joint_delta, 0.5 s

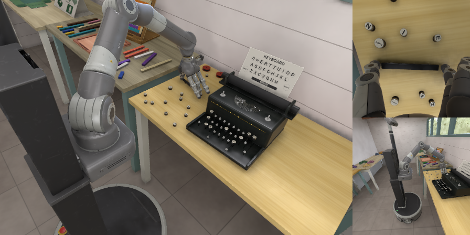R joints -43 54 -38 85 23 50 82, 714 183 20, 20 -4 -98, -17 -99 1, 152, tips 0 -93 176, 30 122 160, 0 91 178, -30 122 160. Torso joints 684. Base. Camera -136 -575 784, 52 53 -67, 74 -67 5

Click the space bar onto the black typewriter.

R494503494495489508503500t500501500i500504496m500499500r500504496 B500500500
